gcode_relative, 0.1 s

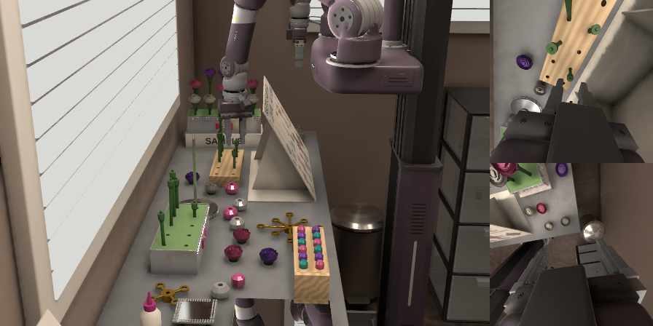R 174 -529 272, 0 0 -100, 0 -100 0, 94. L 368 -68 128, -1 0 -100, -97 -26 1, 32. Base. Camera 236 1750 741, 5 -93 -35, -100 -6 0

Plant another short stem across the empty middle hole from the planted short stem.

T2 G91 G1 X0.7 Y0.1 Z-6.8
